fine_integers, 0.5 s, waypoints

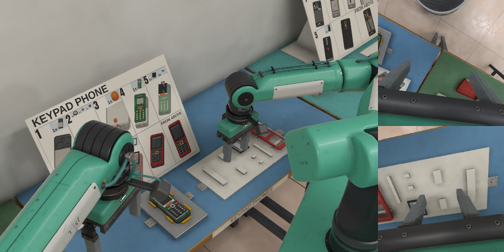R 407 -434 63, 0 0 -100, 33 94 0, 56. L 434 70 267, 0 0 -100, 0 100 0, 110. Camera 61 505 987, 35 -68 -64, -89 -46 0
40682,-43358,6332,5258,30965,24,5643,43417,6996,26695,0,-31392,-23,11000

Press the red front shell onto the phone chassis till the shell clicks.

37078,-56401,4861,5297,30951,-45,5643,43412,7011,26697,-7,-31401,-13,11000
